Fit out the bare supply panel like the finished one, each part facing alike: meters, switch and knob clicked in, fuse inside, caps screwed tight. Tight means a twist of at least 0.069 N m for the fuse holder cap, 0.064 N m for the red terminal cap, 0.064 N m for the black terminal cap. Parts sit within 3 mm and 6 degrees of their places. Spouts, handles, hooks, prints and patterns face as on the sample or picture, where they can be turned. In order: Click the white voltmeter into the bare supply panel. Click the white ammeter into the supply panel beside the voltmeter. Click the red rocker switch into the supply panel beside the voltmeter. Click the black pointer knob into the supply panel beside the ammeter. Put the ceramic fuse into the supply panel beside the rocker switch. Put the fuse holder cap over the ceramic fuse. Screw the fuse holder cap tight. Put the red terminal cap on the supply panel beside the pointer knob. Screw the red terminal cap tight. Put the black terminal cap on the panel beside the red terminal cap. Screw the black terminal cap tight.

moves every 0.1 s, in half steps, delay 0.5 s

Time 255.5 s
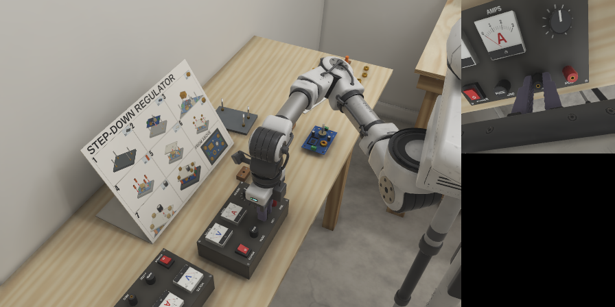C544 R513714414500600500575500566016e562664489

R500500498500622500500e507472492
R498500498498620500500e505484495
R498500498498620500500e498502498
R498500498498620500500e498502498
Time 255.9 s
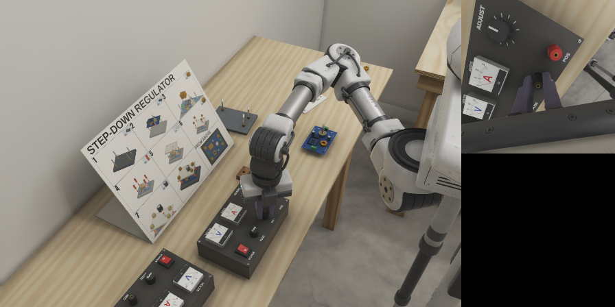C544 R513714414500600500600500496016e565654487

R498500498498620500500e496510501
R498500498498620500500e500498498
R498500498498620500500e498506502
R498500498498622500500e502498500
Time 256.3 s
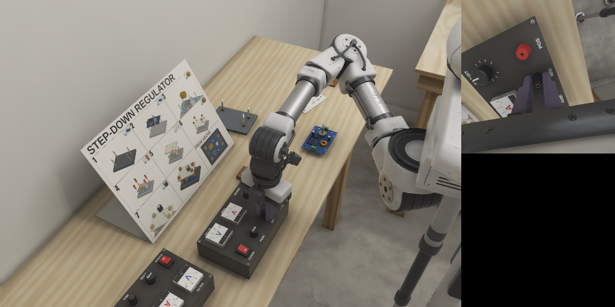C544 R513714414500600500561500421016e566650486

R498500498498622500500e500506502
R498500498498620500500e502498500
R498500500498620500500e500506502
R498500500498620500500e506490499
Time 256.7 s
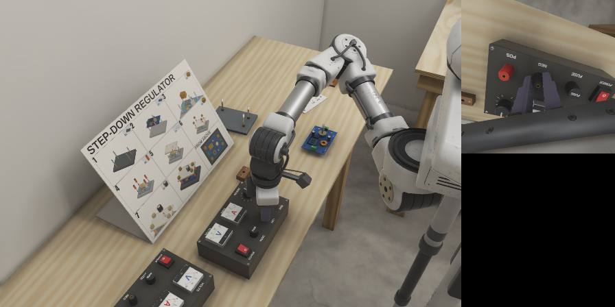C544 R513714414500600501469501405016e566650486

R498500500498612500510
R498500500498572500509
R498500500500530500500
hold
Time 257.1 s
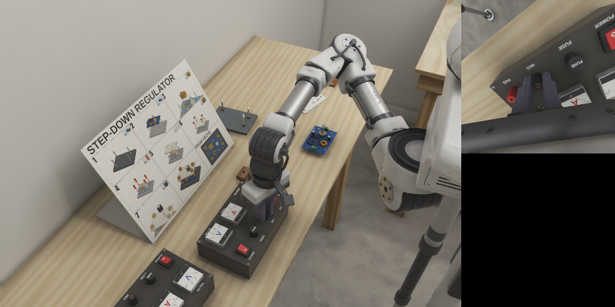C544 R513714414500600501407501462016e566650486

R500500500500492500500
R502500500498450500500
R500500500500406502500e489548515
R500500500500384502500
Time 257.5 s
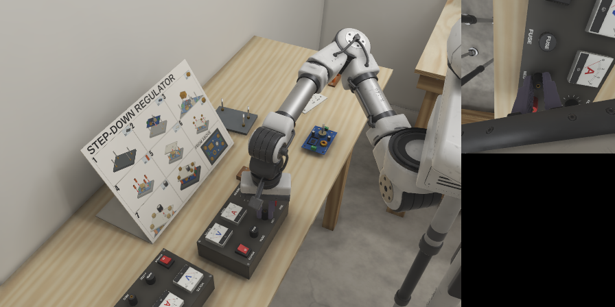C544 R513714414500600500401500516026e567645484

R500500498500380500500
R500500500500380500500
R500500500500380500500e483552508
R500502500500380502500
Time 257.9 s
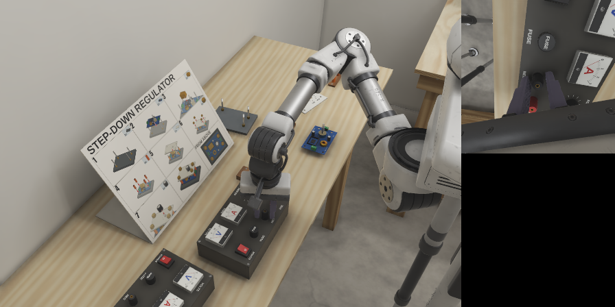C544 R513714414500600500402500482025e566650486

R500502500500380502500
R500500500502380502500
R500500500502380500500
R500500498500380500500e494512499
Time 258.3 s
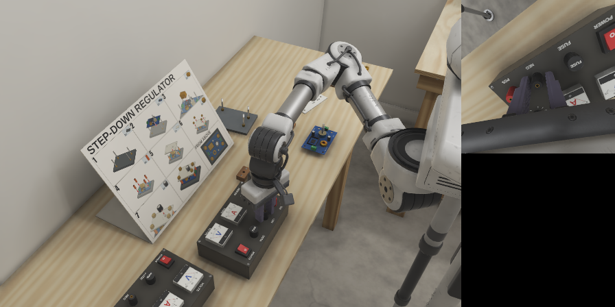C544 R513714414500600500441500420025e563660488

R500500500500380500500
R502500502500380502500e504492497
R500500500500380500500e500496498
R500500500500380500500e498506500
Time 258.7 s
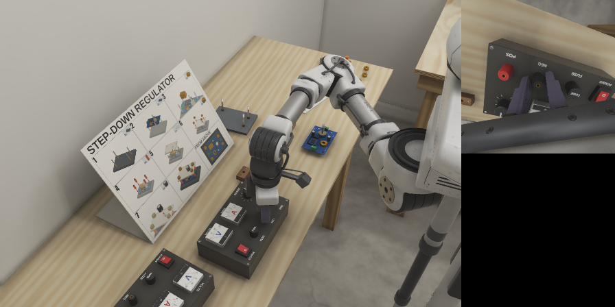C544 R513714414500600500523500403025e560669489

R500500500500380500500e500500500
R500500500500380502500
R500500500500380502500e502496500
R500500500500380500500e502494500
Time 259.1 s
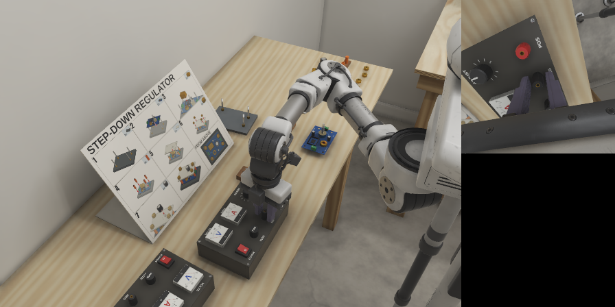C544 R513714414500600500589500454025e560669489

R500500500502380500500e500496502
R500500500500380500500e500496498
R500500500500388500475
R500500500500428500500
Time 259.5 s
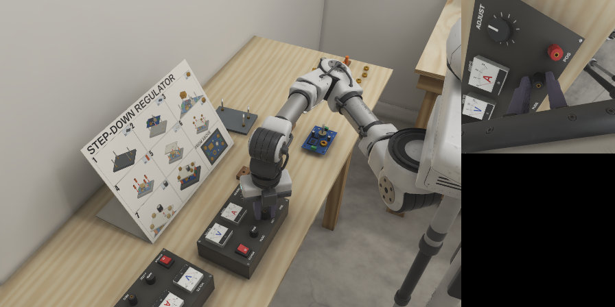C544 R513714413500600500592500538025e560670489

R500500500500470500500
hold
hold
hold
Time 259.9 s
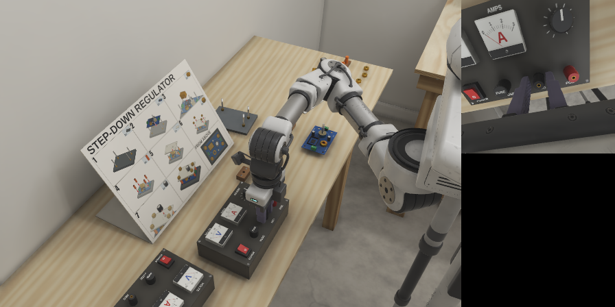C544 R513714414500600500531500595025e560669489

R500500498500508500500
R500500498500548500500
R500500498500592500500
R500500498500616500500
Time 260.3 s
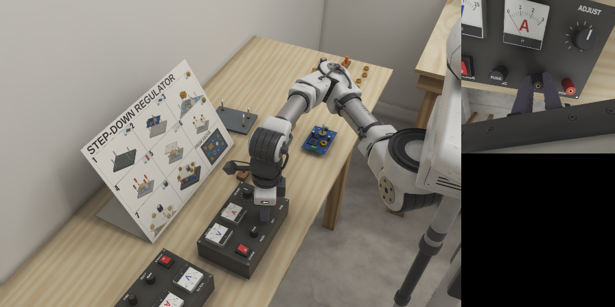C544 R513714414500600500509500600016e560671489

R500500498500622500500
R500500498500622500500e518446496
R500500498498622500500
R500500498498622500500
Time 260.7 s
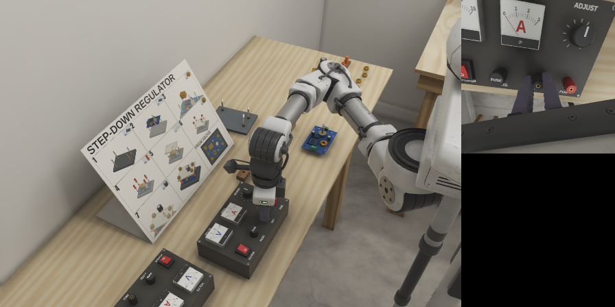C544 R513714414500600500531500595015e561668489

R500500498498620500500
R500500498498620500500e508468490
R500500498498620500500e503488495
R498500498498620500500e500498498
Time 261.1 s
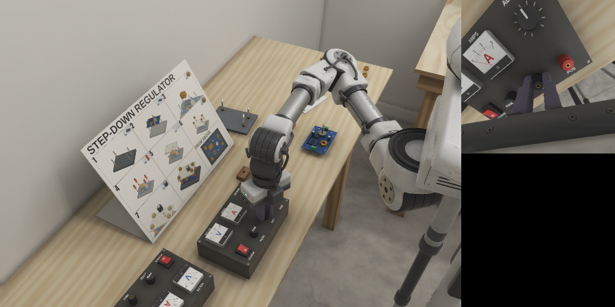C544 R513714414500600500592500538015e564657488

R498500498498620500500e502498500
R498500498498620500500e500500500
R498500498498620500500e500502500
R498500498498620500500e496512503
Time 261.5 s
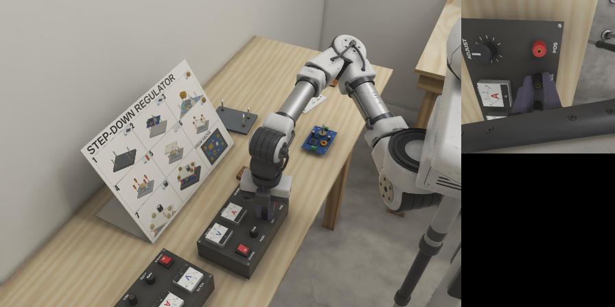C544 R513714414500600500583500445015e566650486

R498500498498622500500e500504500
R498500498498622500500e498506500
R498500498498620500500e502498500
R498500498498620500500e501506504
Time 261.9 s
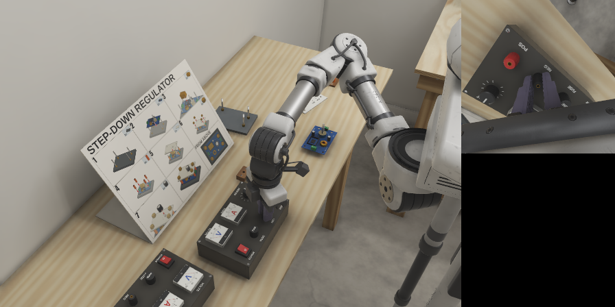C544 R513714414500600500512500401015e566649486

R498500500498620500500e502500500
R498500500498620500500
R498500500498612500510
R498500500498572500509
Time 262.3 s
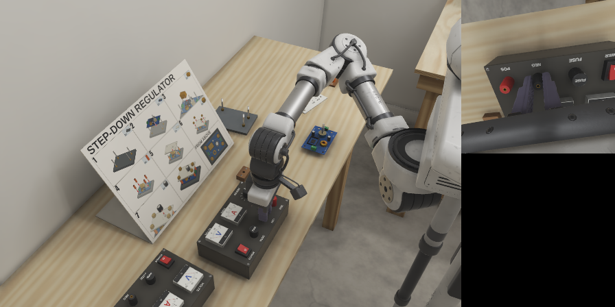C544 R513714414500600501440501420015e566650486

R498500500500530500500
hold
hold
hold
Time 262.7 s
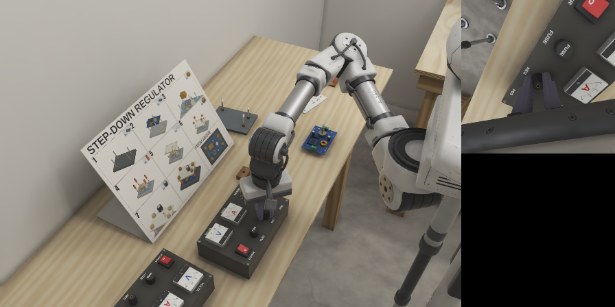C544 R513714414500600500400500503015e567645484

hold
hold
R502500502
hold
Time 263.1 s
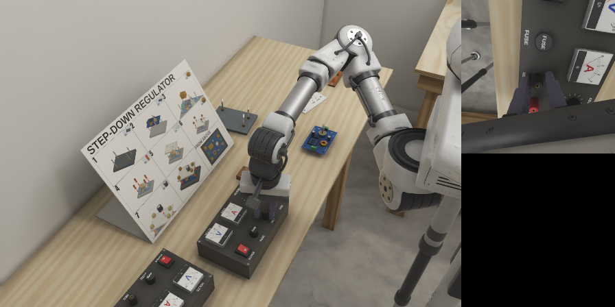C544 R513714414500600500401500516024e567643484

R500500502
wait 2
R500500500500452500500e495530513
R500500500500402500500
R500500500500380502500
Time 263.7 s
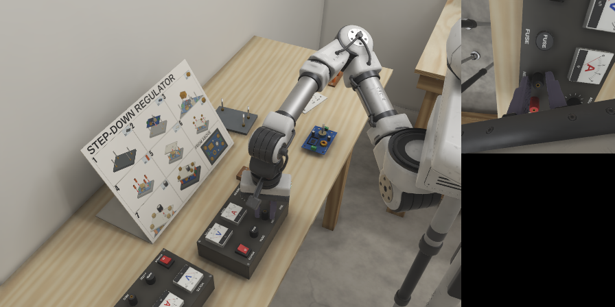C544 R513714414500600500401500516024e568643484

R500500500500380502500
R500500500500380500500e484554512
R500500500500380500500
R500500500500380500500
R500500500502380502500
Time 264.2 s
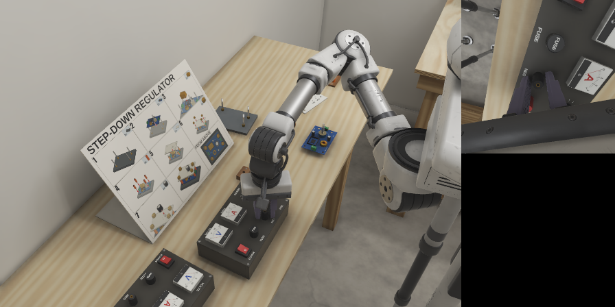C544 R513714414500600500408500461024e566651487

R500500500500380502500e484548501
R500500500500380500500
R500502500500380500500e492526502
R500500500500380502500e500502500
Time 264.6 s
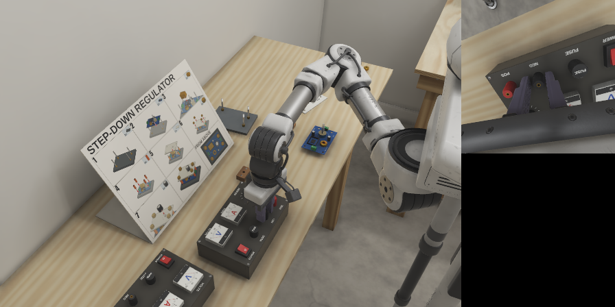C544 R513714414500600499459500409024e563662489

R502500500500380502500e500500498
R500500500500380500500e502492500
R500500500500380500500
R500500500500380502500e500500498
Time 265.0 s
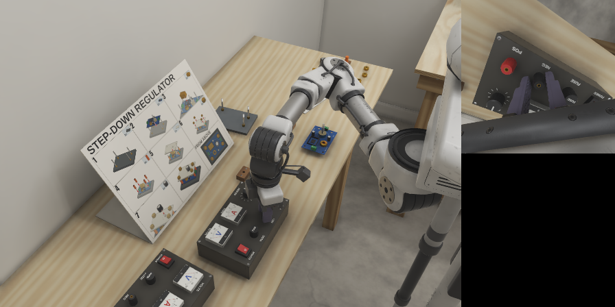C544 R513714414500600500543500410024e560670489

R500500500500380502500e502496500
R500500500502380502500
R500500500500380500500e500496498
R500500500500380500500
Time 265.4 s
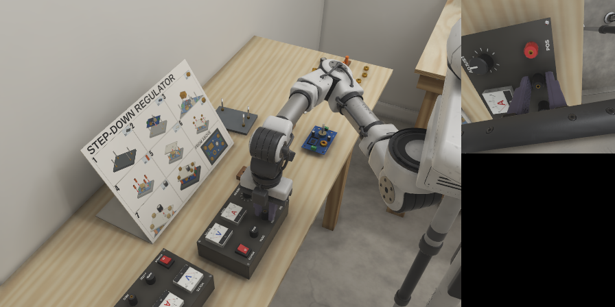C544 R513714414500600500599500485024e561669489

R500500502502380500500e500500502
R500500500500386500476e500494498
R498500500500428500500
R500500500500472500500
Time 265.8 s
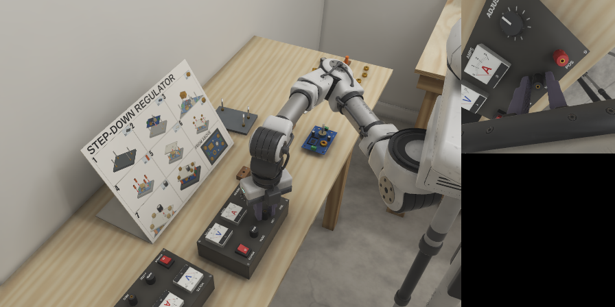C544 R514714414500600500582500557024e561670489

hold
hold
hold
R500500502500508500500
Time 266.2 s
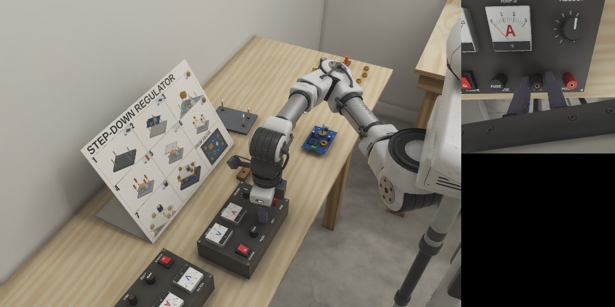C544 R513714414500600500515500599024e561669489

R500500502500548500500
R500500502502590500500
R500500502500612500500
R500500502500618500500
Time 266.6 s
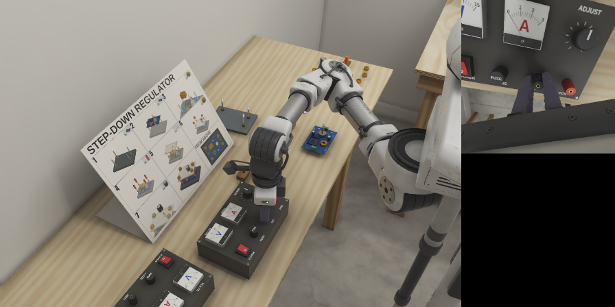C544 R513714414500600499510500600016e561669489

R500500502500620498500
R500500502500618498500
R500500502500618498500e516444488
R500500502500618500500
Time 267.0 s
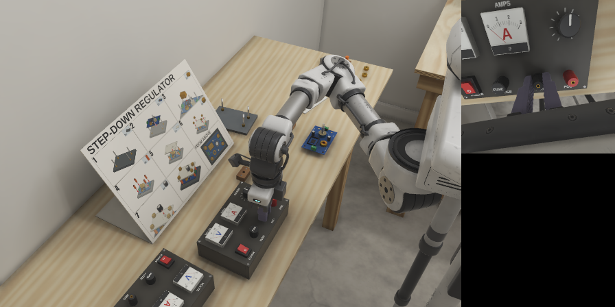C544 R513714414500600500557500582016e562664489

R500500502500618500500e508468490
R500500502500618498500e501490496
R500500500500618498500e498502500
R500500500500618500500e500498500
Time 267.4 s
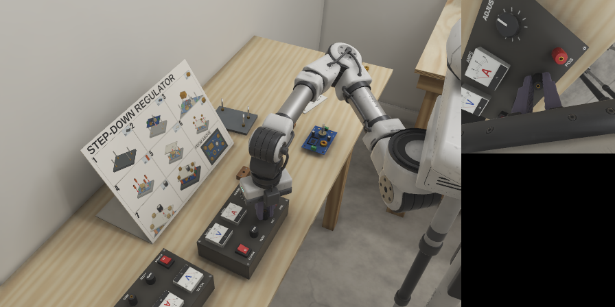C544 R513714414500600500600500501016e565654487

R498500502500616500500e500502500
R498500502500616498500e500498500
R498500502500616498500e498504500
R498500502500616500500e500500500
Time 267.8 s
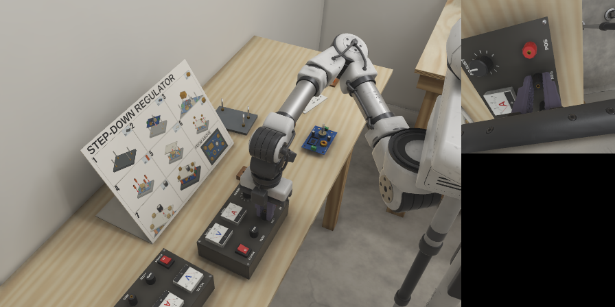C544 R514714414500600500567500426016e566650486

R498500502500616500500e500504502
R498500502500618500500e502498502
R498500502500618500500e500502502
R498500502498616500500e502500500
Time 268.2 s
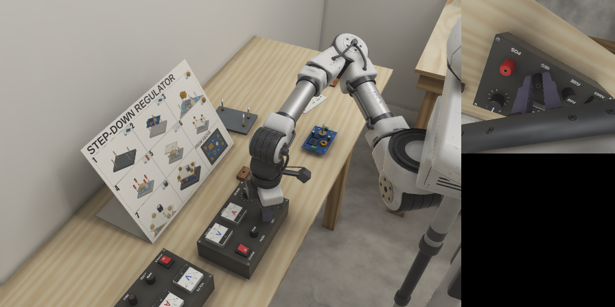C544 R514714414500600500500500400016e566650486

R498500502498616500500e506492499
R499500504500612500500e505500503
R499500504500588500500
R499500504500558500500
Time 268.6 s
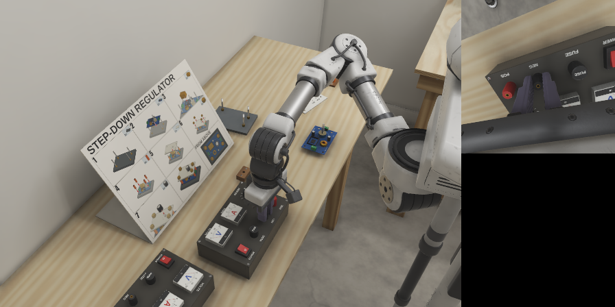C544 R514714414500600500426500433016e566650486

R501500504500530500500
hold
R500500502
hold
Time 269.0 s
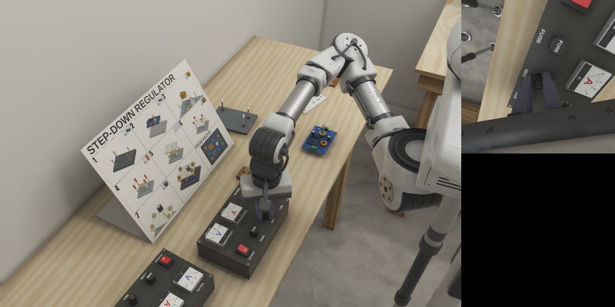C544 R513714413500600500400500502016e566649486

R500500500
hold
hold
hold
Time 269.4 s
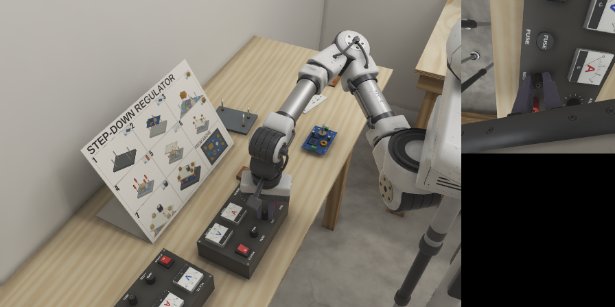C544 R513714414500600500401500515016e567648485

R500500500500500500510
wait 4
R500488502
R500472502500500500540
R500448502500500500540
R500426500500500500530
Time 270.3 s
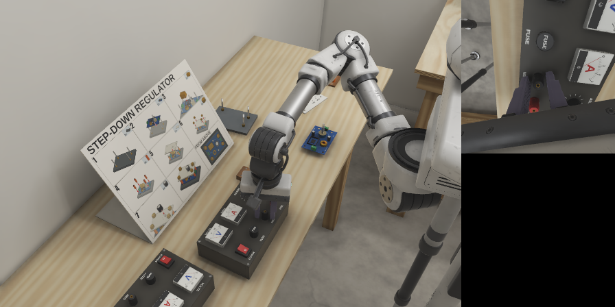C544 R513715414500600500401500515026e567647485

R500414500
R498414500e508474490
R498430500e504482491
R500450500e503486493
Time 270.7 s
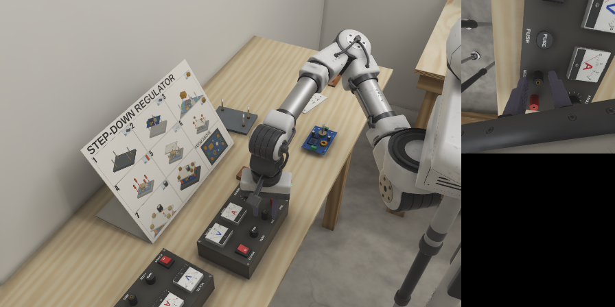C544 R513711414500600500401500515047e569645485

R500474500e501492496
R500490500
hold
hold
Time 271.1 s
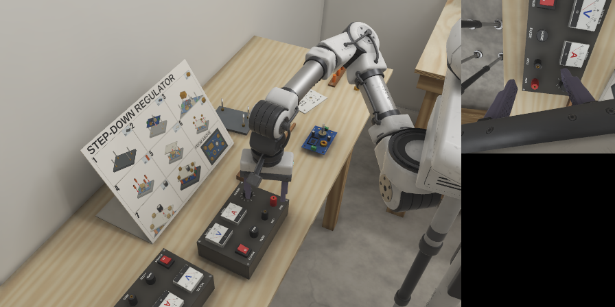C544 R513693414500600500401500515070e571640483

hold
hold
hold
hold
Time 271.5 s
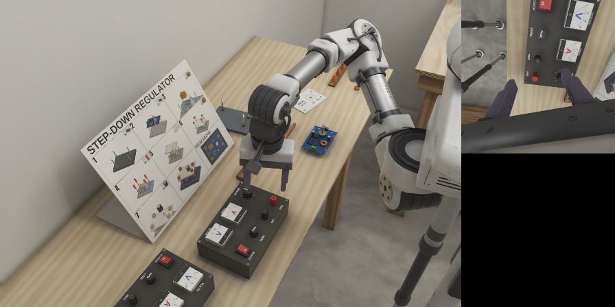C544 R513688414500600500401500515070e571639482

hold
hold
hold
hold
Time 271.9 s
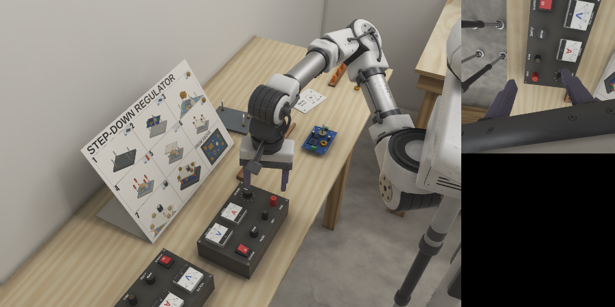C544 R513688414500600500401500515070e571639482

hold
hold
hold
hold
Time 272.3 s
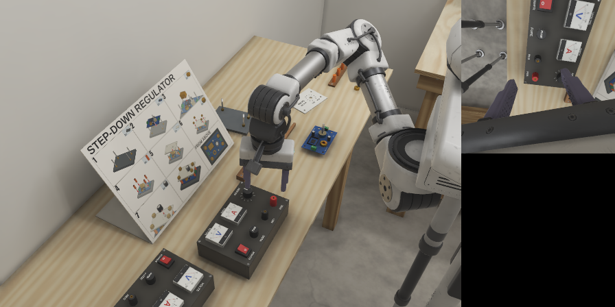C544 R513688414500600500401500515070e571639482

done
